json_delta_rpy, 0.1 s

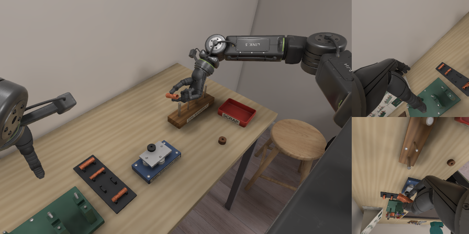R 549 -159 154, 24 97 -9, -38 1 -92, 5, tips 13 26 105, 13 50 106, 5 37 58, -8 35 51, -18 33 47. L 474 255 298, 0 0 -100, -100 0 0, 81, tips 13 10 103, 18 -89 104, 3 -90 105, -11 -90 102, -24 -88 86. Camera 132 250 620, 51 -51 -69, -69 -72 2

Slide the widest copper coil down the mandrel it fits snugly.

{"right": {"position": {"x": 0.7, "y": -7.9, "z": -0.1}, "rotation": {"roll": 2.2, "pitch": 4.2, "yaw": -3.9}, "grip": 0.00}}
